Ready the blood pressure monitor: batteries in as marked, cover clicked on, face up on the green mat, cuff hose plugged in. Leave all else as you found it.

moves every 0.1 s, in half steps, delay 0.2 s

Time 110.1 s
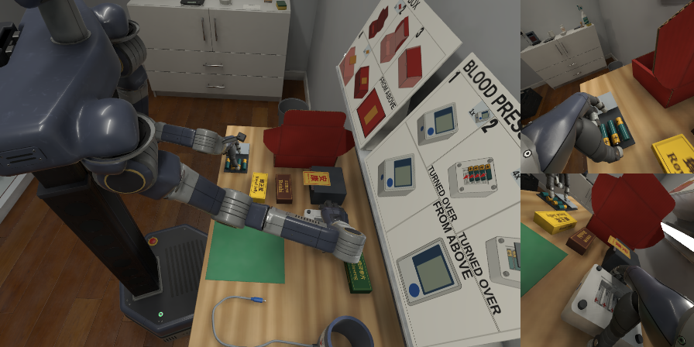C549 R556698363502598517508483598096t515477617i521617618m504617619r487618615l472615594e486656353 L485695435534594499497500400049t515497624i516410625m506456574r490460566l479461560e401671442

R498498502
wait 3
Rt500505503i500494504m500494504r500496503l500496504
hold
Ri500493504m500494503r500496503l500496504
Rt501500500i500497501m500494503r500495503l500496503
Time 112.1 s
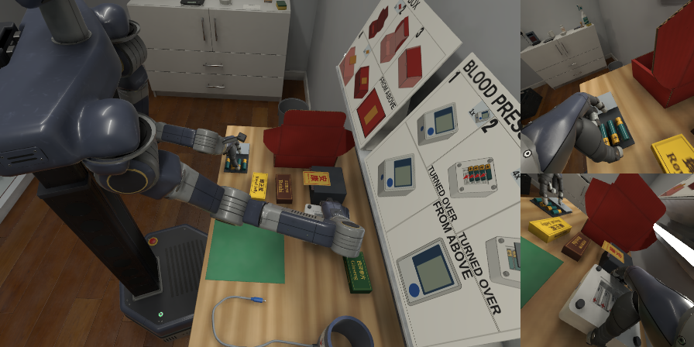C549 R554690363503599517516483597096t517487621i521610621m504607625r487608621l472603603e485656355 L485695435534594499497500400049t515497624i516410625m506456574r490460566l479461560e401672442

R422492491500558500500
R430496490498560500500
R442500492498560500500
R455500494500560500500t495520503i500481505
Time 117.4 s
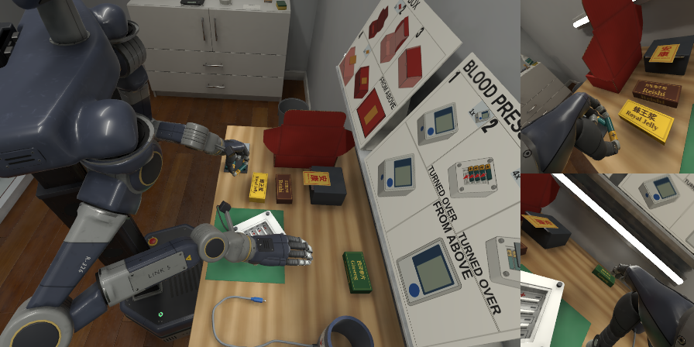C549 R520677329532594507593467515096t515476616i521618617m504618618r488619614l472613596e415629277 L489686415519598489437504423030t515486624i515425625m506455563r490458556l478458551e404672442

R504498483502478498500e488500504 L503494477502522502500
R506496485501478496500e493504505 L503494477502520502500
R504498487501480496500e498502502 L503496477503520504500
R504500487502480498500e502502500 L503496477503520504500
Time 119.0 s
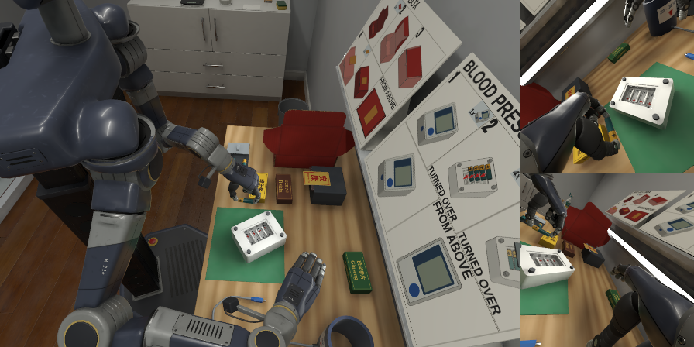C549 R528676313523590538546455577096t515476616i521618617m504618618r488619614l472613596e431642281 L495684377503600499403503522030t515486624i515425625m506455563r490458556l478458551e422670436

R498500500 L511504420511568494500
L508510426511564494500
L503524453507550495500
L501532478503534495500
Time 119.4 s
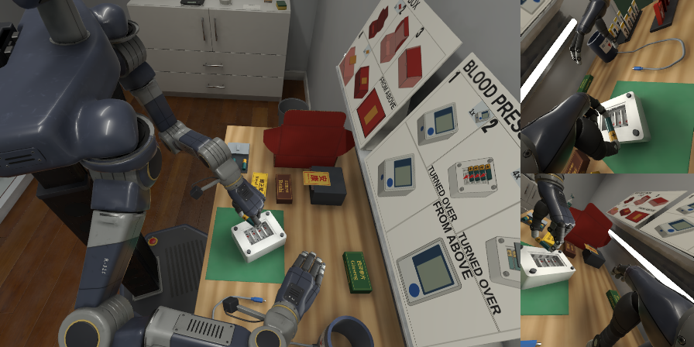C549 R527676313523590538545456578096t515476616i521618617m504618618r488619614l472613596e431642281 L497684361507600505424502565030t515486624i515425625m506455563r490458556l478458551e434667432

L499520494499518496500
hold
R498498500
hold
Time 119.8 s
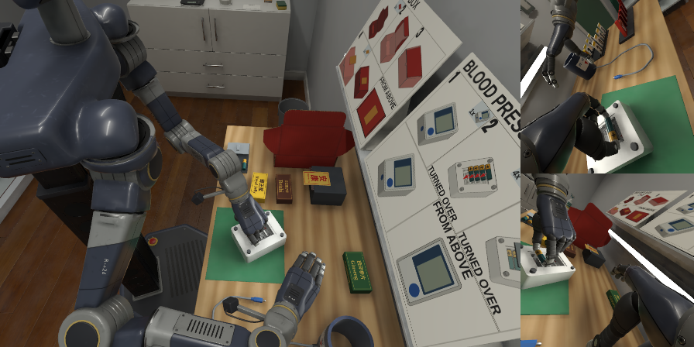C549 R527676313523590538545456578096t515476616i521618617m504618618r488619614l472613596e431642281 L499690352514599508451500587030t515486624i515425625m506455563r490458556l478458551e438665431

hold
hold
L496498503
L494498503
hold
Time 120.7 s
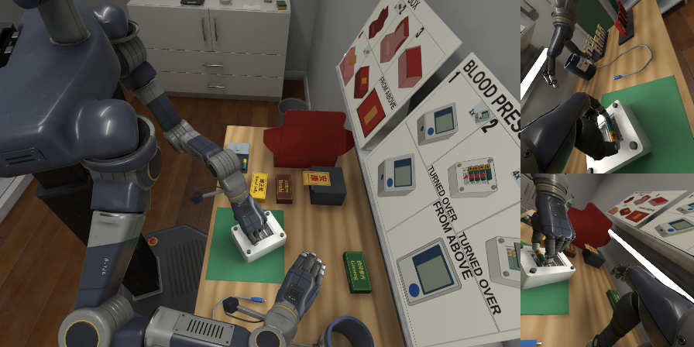C549 R527676313523590538545456577096t515476616i521618617m504618618r488619614l472613596e431642281 L498690352514599507451501587030t515486624i515425625m506455563r490458556l478458551e437665431

L494502499
L496502501
hold
hold
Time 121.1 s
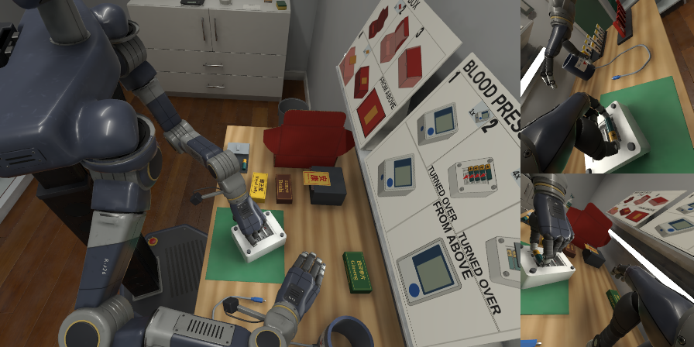C549 R527676313523590538545456577096t515476616i521618617m504618618r488619614l472613596e431642281 L497690352513599508451500587030t515486624i515425625m506455563r490458556l478458551e438665431

L498502500t501490499i501509499r500499500
Lt500497500i500503500
Lt500501500i500499500r500501500
Lt500502500i500498500r500501500
L498502502t500503500i500496500
Lt500503500i500495500
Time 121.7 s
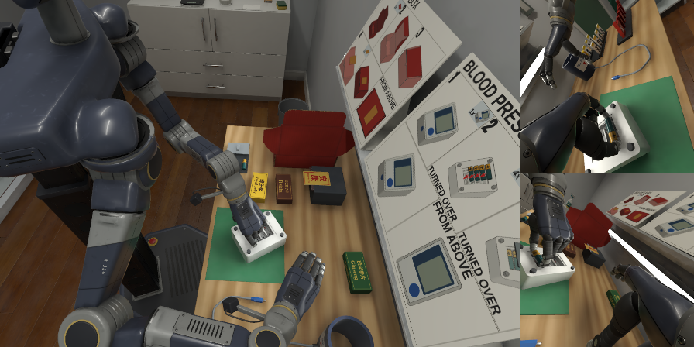C549 R527676313523590538545456578096t515476616i521618617m504618618r488619614l472613596e431642281 L497690352513599507451500587033t515488624i515425625m506455563r490458556l478458551e437665431

Lt500511500i500484500m500501505r500500503l500502504
Lt500512500i500482500m500502507r500501504l500501503
L498496500t501509499i501484499m500502508r500501507l501502506
L496488503500498500500t501500500i501491499m500500506l501501504
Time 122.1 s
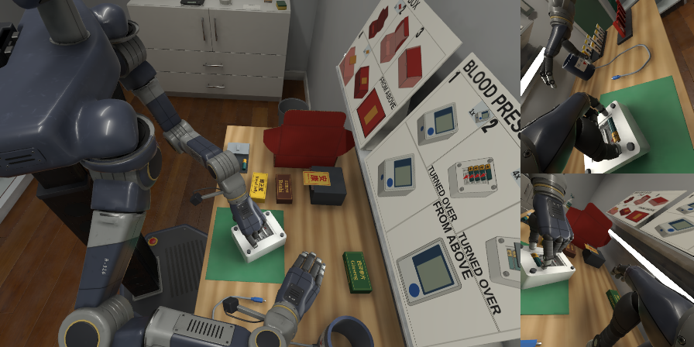C549 R527676313523590538545456577096t515476616i521618617m504618618r488619614l472613596e431642281 L497690352513599507451500587044t515495625i515415625m506456566r490459558l478460553e437665431

L495470511498486500500t500497500i501500500m500499504r500500504l501501504
L494458525494470501500i500505501r500500502
L487468550488452500500i500506501r500500502l500500502
L481486576486436498500i499504500m500500501
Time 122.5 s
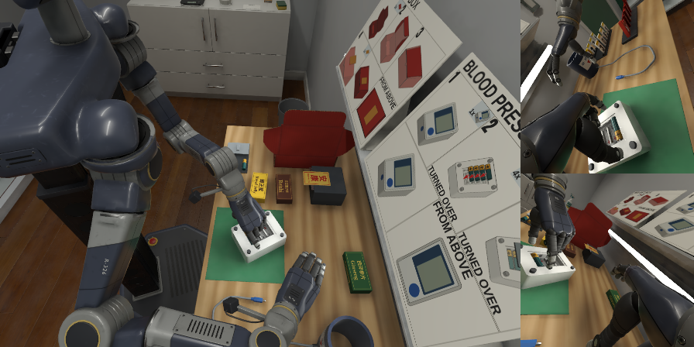C549 R528676313522590538545456577096t515476616i521618617m504618618r488619614l472613596e431642281 L497686353512599507444501583052t515498624i516404625m506457573r490459564l479461558e437665431

L478494588484428498500
L480496588483426496500
L480496588483426496500
L478498588484426498500
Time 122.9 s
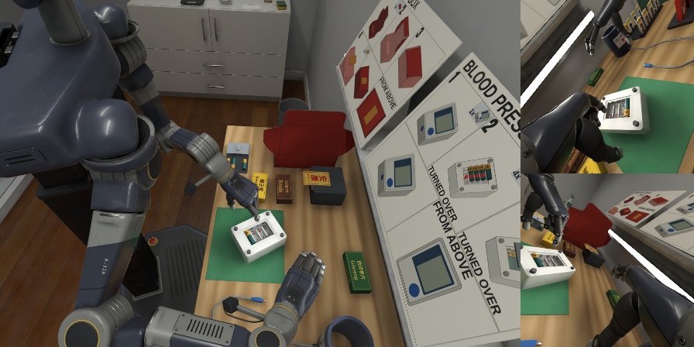C549 R527676313523590538545456577096t515476616i521618617m504618618r488619614l472613596e431642281 L493683369511599500412510546049t515497624i515410625m506456574r490459566l478461560e424670436

L479502590484426498500
L479504590485426496500
L479508590485426496500
L478512588483426496500
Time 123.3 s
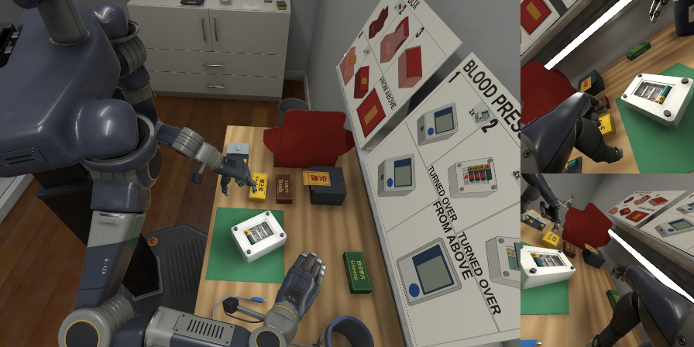C549 R527676313522590538545456577096t515476616i521618617m504618618r488619614l472613596e431642281 L489683389514599494402514490049t515497624i515410625m506456574r490459566l478461560e410672441

L476516588483426496500
L477520590485426494500
L477524592485426494500
L477524590483426496500
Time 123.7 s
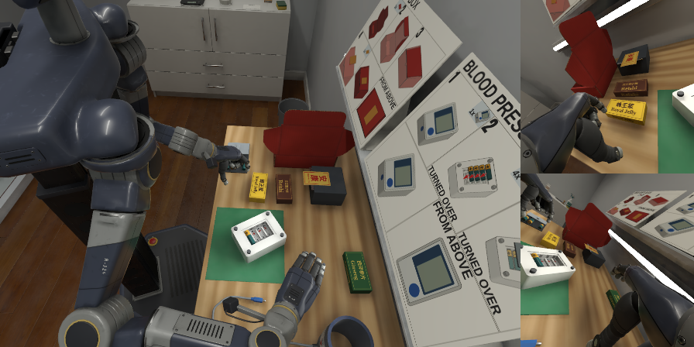C549 R527676313523590538545456577096t515476616i521618617m504618618r488619614l472613596e431642281 L485685408522597491424511437049t515497624i515410625m506456574r490459566l478461560e400671444

L478524588483428496500
L479524582485432494500
L484526559489444495500
L490526532495458497500
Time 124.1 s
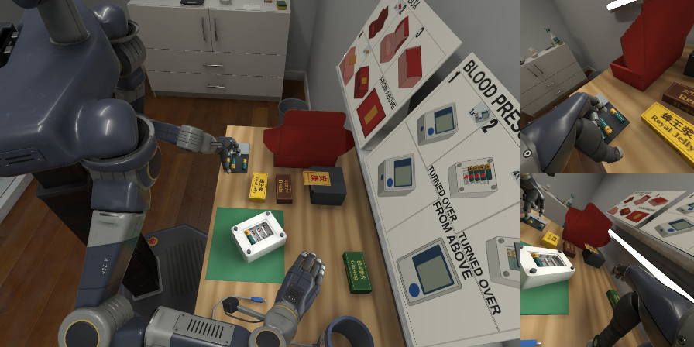C549 R527676313523590538545456577096t515476616i521618617m504618618r488619614l472613596e431642281 L481691428530595493470503405049t515497624i515410625m506456574r490459566l478461560e395671444

L494516513497476496500
hold
hold
hold
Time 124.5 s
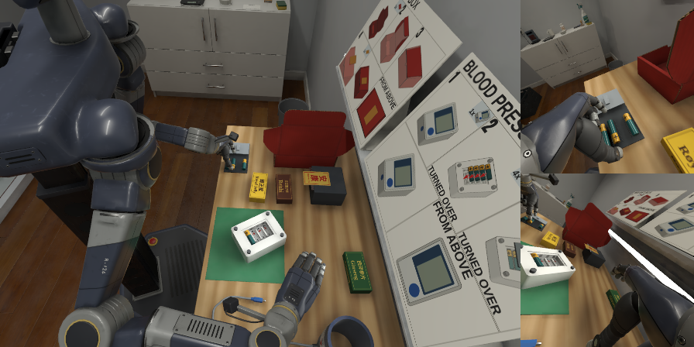C549 R527676313522590538545456577096t515476616i521618617m504618618r488619614l472613596e431642281 L480695435534594498496499400049t515497624i515410625m506456574r490459566l478461560e395671443

L500510502502502502500t500491500i500510500
L501520504t500488500i500513500
L499522504t500488500i500513500
L498520502t500490500i500505500
L498512500t500498500i500505500
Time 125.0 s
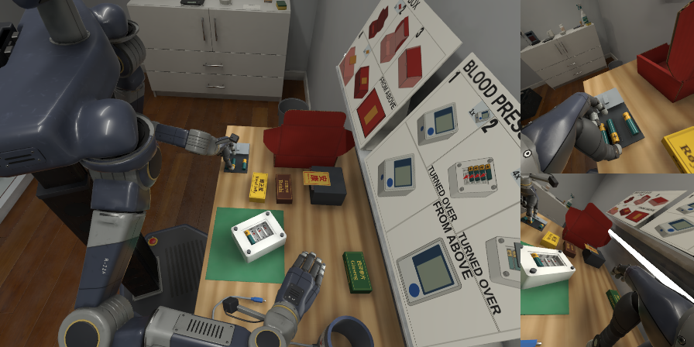C549 R527676313523590538545456577096t515476616i521618617m504618618r488619614l472613596e431642281 L480697435534594498495500400038t515490624i515418625m506456574r490459566l478461560e394671443

Lt500501500i500503500
Lt501497499i501508499m500500498r500500498l501500498
Lt501491499i501509499m500500497r500500497
Lt500489499i501509499m500500497l501500497
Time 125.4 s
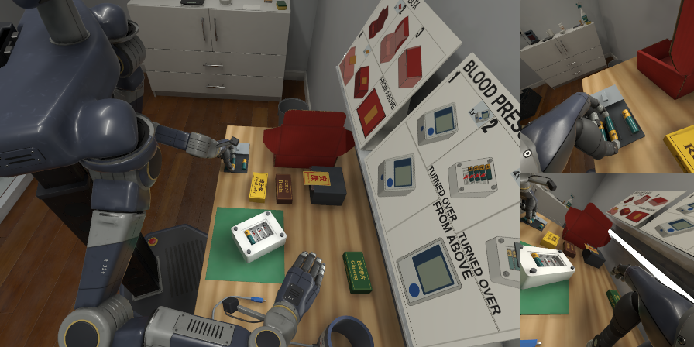C549 R527676313523590538545456577096t515476616i521618617m504618618r488619614l472613596e431642281 L480700435534594498495500400031t515485625i515423625m506456574r490459566l478461560e393670443

L498496500t500487499i501511499m500500497r500500497
L498474500500504500500i501512498m500500497r500500497l501500497
L501452496502512502500m500500497
L506446475505532505500m500500497r500500497l500500498
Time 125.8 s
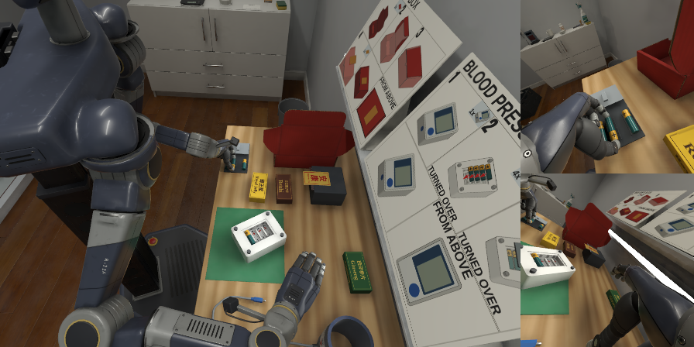C549 R527676313523590538545456577096t515476616i521618617m504618618r488619614l472613596e431642281 L480700435534594498495500400030t515485624i515424625m506456571r490460563l479461557e393670443

L513452452505550509500m500500497l500500498
L521466436508562511500
L524478428510568511500m500500497r500499498l500499498
L523482424510570511500
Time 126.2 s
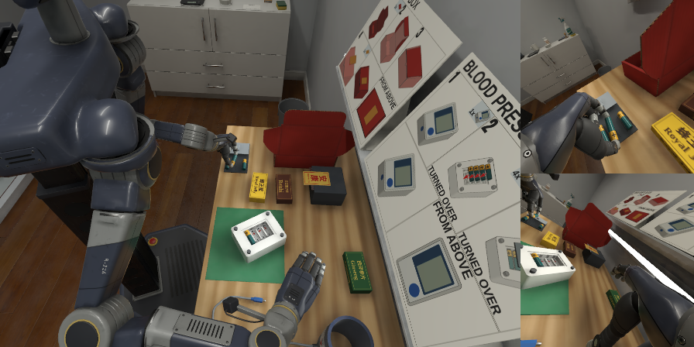C549 R527676313523590538545456577096t515476616i521618617m504618618r488619614l472613596e431642281 L481689429529596494472502404030t515485624i515425625m506456567r490460559l479461554e397671443

L523484422510570511500
L525486422509570509500t501488498m500499498r500499499l500499499
L525488422511572508500
L523490420513572506500
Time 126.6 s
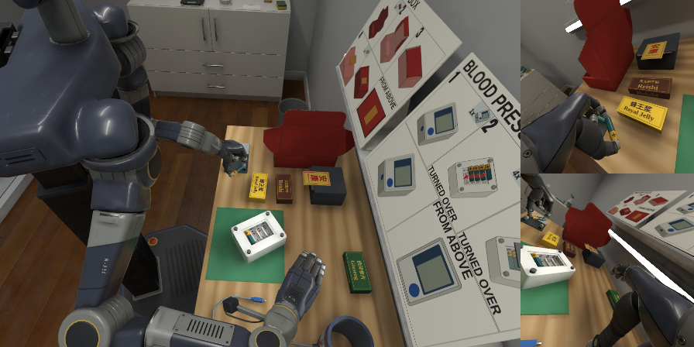C549 R527676313523590538545456577096t515476616i521618617m504618618r488619614l472613596e431642281 L487685412515598490427504432030t515485624i515425625m506456564r490459557l479460552e404672442

L523492420513570504500r499499499l500499499
L523494420512570502500
L521496418512572500500
L521500418512572498500
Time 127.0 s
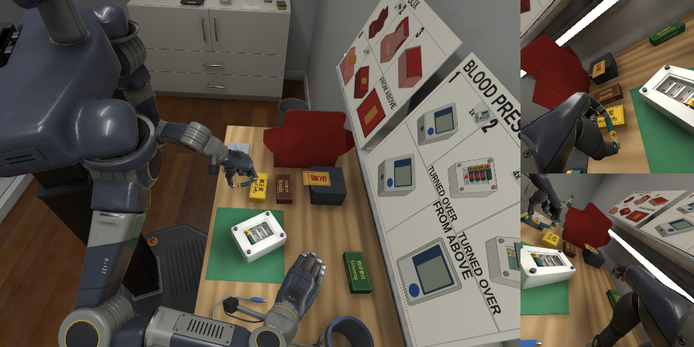C549 R527676313523590538545456577096t515476616i521618617m504618618r488619614l472613596e431642281 L492683394505600495402504481030t515485624i515425625m506455562r490458557l478459551e414672439

L521502420512570496500
L521502420513570494500
L521504418513570494500
L519506420511570494500
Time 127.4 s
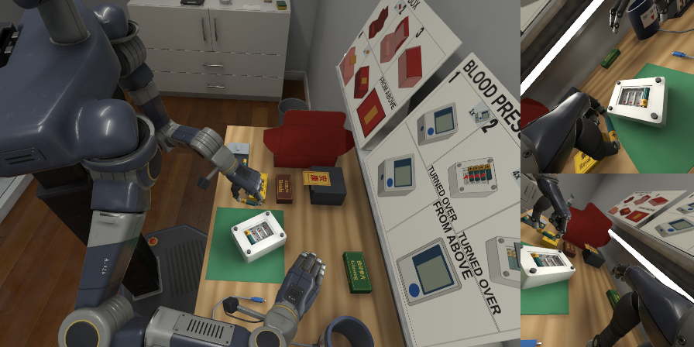C549 R527676313523590538545456577096t515476616i521618617m504618618r488619614l472613596e431642281 L497683375505600503407503536030t515485624i515425625m506455562r490457556l478458551e425670436

L516510429511566494500
L511522452507552495500
L505532477503536495500
L499524494502518498500
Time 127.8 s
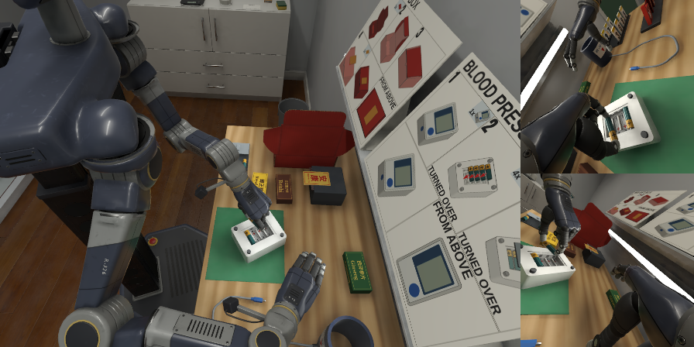C549 R527676313523590538545456577096t515476616i521618617m504618618r488619614l472613596e431642281 L502685358513599509438500578030t515485624i515425625m506455562r490457556l478458551e439665432

hold
hold
hold
L496500501498498500500
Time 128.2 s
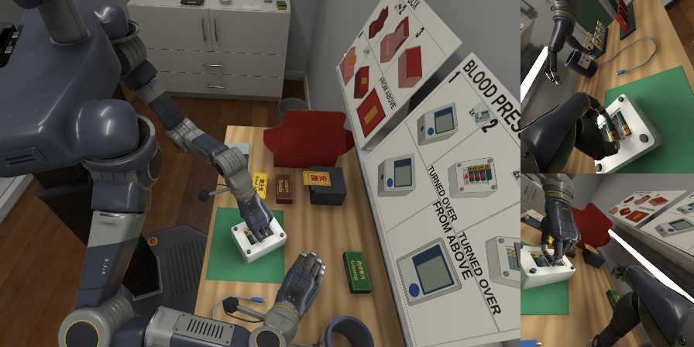C549 R527676313523590538545456578096t515476616i521618617m504618618r488619614l472613596e431642281 L503689355516598509452499588030t515485624i515425625m506455562r490457556l478458551e440664432

L494500499
L494502499500498498500
hold
L496502501
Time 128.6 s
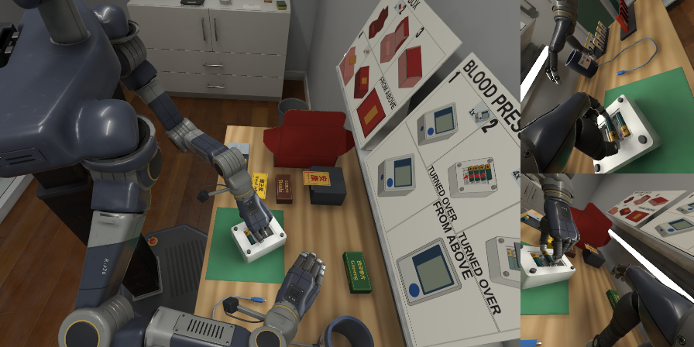C549 R527676313522590538545456577096t515476616i521618617m504618618r488619614l472613596e431642281 L502690354516598509451500587030t515485624i515425625m506455562r490457556l478458551e440664432

hold
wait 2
L498500500t501494499i501506499
Lt501500500i500501500
Lt500501500i500498500
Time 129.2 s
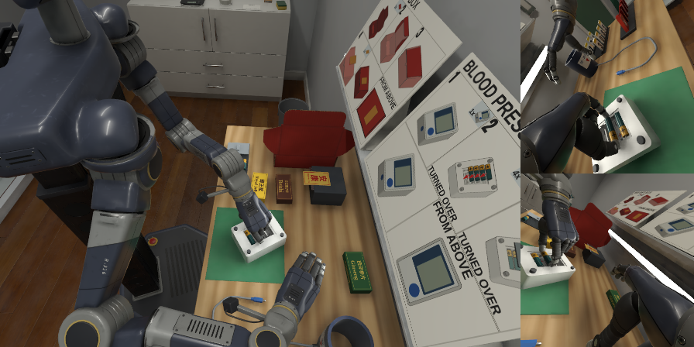C549 R527676313523590538545456577096t515476616i521618617m504618618r488619614l472613596e431642281 L502690354516598509451500587030t515485624i515425625m506455562r490457556l478458551e439665432

Lt500502500i500497500
Lt500503500i500496500
Lt500508500i500491500m500501503r500501502l500501501
Lt500512500i500485500m500501507r501503503l501503503
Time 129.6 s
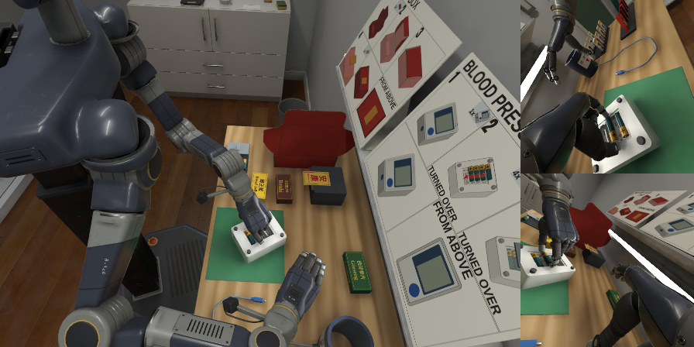C549 R527676313523590538545456577096t515476616i521618617m504618618r488619614l472613596e431642281 L502690354516598509451500587033t515487624i515423625m506455562r490457556l478458551e439665432

Lt500508500i501485499m500502507r500502506l500501504
L498496502t500503500i500494500m500500506r500501504l501501503
L496488503t500499500i500501500m500500505r500500503l501500506
L495470511500502498500r500500502
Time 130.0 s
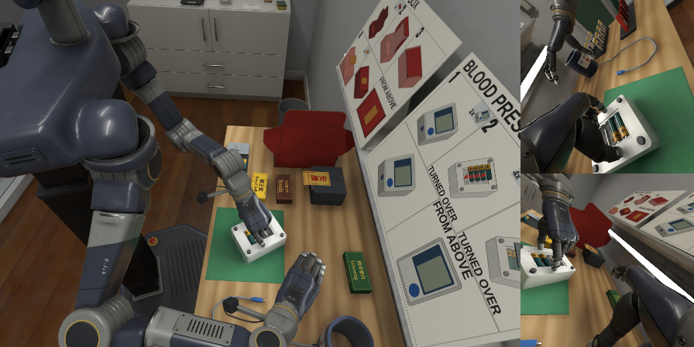C549 R527676313523590538545456577096t515476616i521618617m504618618r488619614l472613596e431642281 L502690354516598509451500587050t515498624i515408625m506457569r490460559l478460553e439665432

L493458523499506496500r500500502
L490470554497514494500i500501500m500500501r500500502l500500501
L486486583497518490500r500500502
L482492598494520489500r500500502
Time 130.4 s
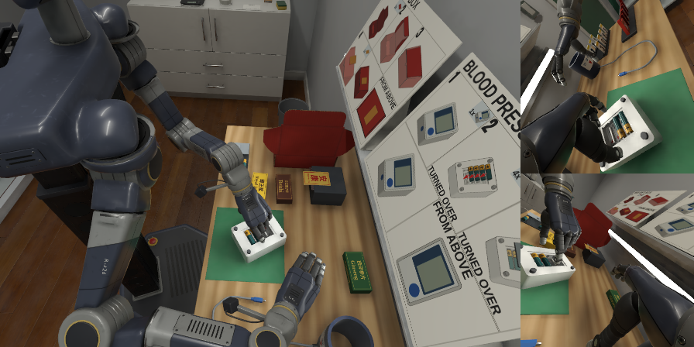C549 R527676313522590538545456577096t515476616i521618617m504618618r488619614l472613596e431642281 L502685356518598508453501588049t515497624i515409625m506457573r490460563l479461559e439665433

L480494600494522489500
L482498598496520488500
L482502598499520490500
L484506599501520490500
